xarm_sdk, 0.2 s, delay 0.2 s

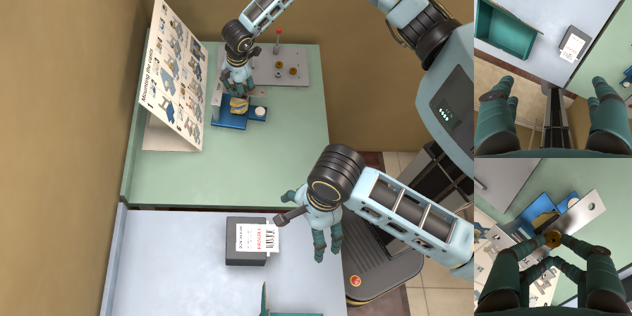R 423 -488 141, 0 1 -100, -30 95 0, 18, tips 19 -17 130, 19 17 130, -19 5 126, -19 -5 127. L 519 32 386, 0 0 -100, 0 -100 0, 112, tips 19 66 131, 19 -66 131, -19 -66 131, -19 66 131. Camera 774 197 1139, -22 -42 -88, -90 43 2
right.set_servo_cartesian([422.8, -488.3, 140.9, 179.7, 0.1, -162.5])
right.set_gripper_position(138)
right.move_thumb(18.5, -16.9, 129.9)
right.move_index(18.6, 17.4, 130.2)
right.move_middle(-18.6, 5.4, 126.4)
right.move_ring(-18.6, -4.6, 126.5)
left.set_servo_cartesian([519.5, 32.1, 385.6, -179.9, 0.1, 0.0])
left.set_gripper_position(850)
left.move_thumb(18.6, 66.1, 131.0)
left.move_index(18.6, -66.1, 131.0)
left.move_middle(-18.6, -66.1, 131.0)
left.move_ring(-18.6, 66.1, 131.0)

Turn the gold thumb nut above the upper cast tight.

right.set_servo_cartesian([421.6, -486.1, 141.6, 179.6, 0.1, -156.6])
right.set_gripper_position(25)
right.move_thumb(17.9, 7.3, 118.8)
right.move_index(20.6, -19.5, 107.2)
right.move_middle(-18.6, -17.5, 111.4)
right.move_ring(-18.6, 18.3, 110.6)
left.set_servo_cartesian([519.3, 32.2, 385.6, -179.9, 0.1, 0.1])
